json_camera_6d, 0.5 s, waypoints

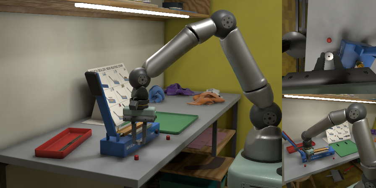R -7 166 1367, -1 99 17, -99 -3 14, 23. Camera 452, 1 -99 -17
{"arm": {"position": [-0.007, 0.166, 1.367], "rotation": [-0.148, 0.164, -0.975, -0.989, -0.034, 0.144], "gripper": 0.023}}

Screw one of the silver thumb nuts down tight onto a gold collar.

{"arm": {"position": [-0.046, 0.114, 1.378], "rotation": [0.222, 0.165, -0.961, -0.975, 0.027, -0.220], "gripper": 0.000}}
